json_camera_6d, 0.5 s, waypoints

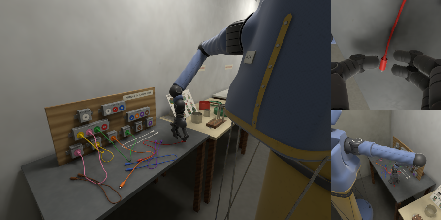R 111 212 1195, 6 94 34, -56 -25 79, 22, tips 0 -23 159, 15 22 160, -15 21 160. Base. Camera 610, 0 -95 -31
{"arm": {"position": [0.111, 0.212, 1.195], "rotation": [-0.829, 0.236, -0.508, -0.557, -0.252, 0.791], "gripper": 0.022, "thumb": [0.000, -0.023, 0.159], "index": [0.015, 0.022, 0.160], "middle": [-0.015, 0.021, 0.160]}, "base": [0.000, 0.000, 0.000]}

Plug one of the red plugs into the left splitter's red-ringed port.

{"arm": {"position": [0.120, 0.242, 1.208], "rotation": [-0.815, 0.239, -0.528, -0.577, -0.251, 0.777], "gripper": 0.021, "thumb": [0.000, -0.023, 0.159], "index": [0.015, 0.022, 0.160], "middle": [-0.015, 0.022, 0.160]}, "base": [0.000, 0.000, 0.000]}
